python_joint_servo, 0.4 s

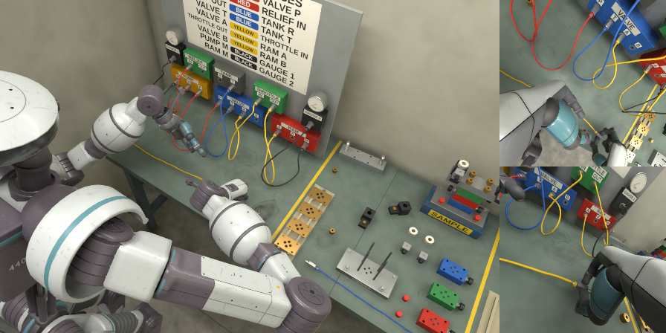R joints 63 60 -79 133 12 -83 93, 531 -208 831, 7 0 -100, 96 -26 6, 1, tips 24 41 133, 27 72 135, 9 54 83. L joints 43 20 -25 120 54 -101 117, 573 -32 964, -16 -90 -40, -39 -32 86, 16, tips 21 -33 153, 23 -83 155, 9 -54 93. Torso joints 499. Base. Camera -68 -651 2067, 50 32 -80, 56 -83 2
right.servo_j([1.106, 1.042, -1.375, 2.318, 0.206, -1.452, 1.618])
right.gripper.move(0.001)
right.move_thumb(0.024, 0.041, 0.133)
right.move_index(0.027, 0.072, 0.135)
right.move_middle(0.009, 0.054, 0.083)
left.servo_j([0.743, 0.349, -0.435, 2.095, 0.946, -1.757, 2.039])
left.gripper.move(0.016)
left.move_thumb(0.021, -0.033, 0.153)
left.move_index(0.023, -0.083, 0.155)
left.move_middle(0.009, -0.054, 0.093)
torso.move(0.499)
base.move(0.000, 0.000, 0.000)

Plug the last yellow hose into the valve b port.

right.servo_j([1.163, 1.096, -1.388, 2.385, 0.136, -1.314, 1.524])
right.gripper.move(0.000)
right.move_thumb(0.026, 0.051, 0.128)
right.move_index(0.029, 0.062, 0.130)
right.move_middle(0.009, 0.055, 0.079)
left.servo_j([0.746, 0.348, -0.435, 2.096, 0.946, -1.759, 2.040])
left.move_thumb(0.021, -0.033, 0.154)
left.move_index(0.023, -0.084, 0.155)
